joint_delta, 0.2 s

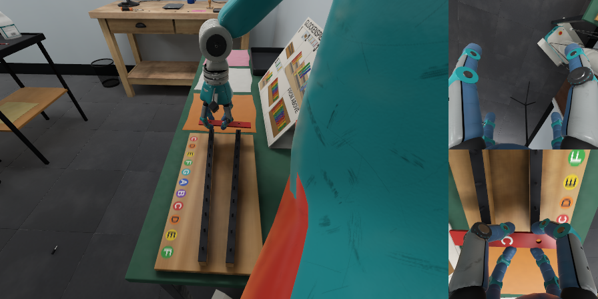R joints 43 74 -83 95 75 -50 54, 360 -454 83, 0 0 -100, 95 -30 0, 34, tips 0 -24 123, 24 0 123, 0 24 123, -23 0 123. L joints 89 60 -59 88 -79 107 -41, 485 271 508, 0 -1 -100, 0 -100 1, 126, tips 0 73 123, 73 0 123, 0 -73 123, -73 0 123. Torso joints 648. Base. Head -60 45. Camera 117 -71 425, 35 -61 -71, -87 -50 0

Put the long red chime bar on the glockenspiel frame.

R496494499494496503500484t500504499i496499498m501496498r505499498 B500500500 E500500
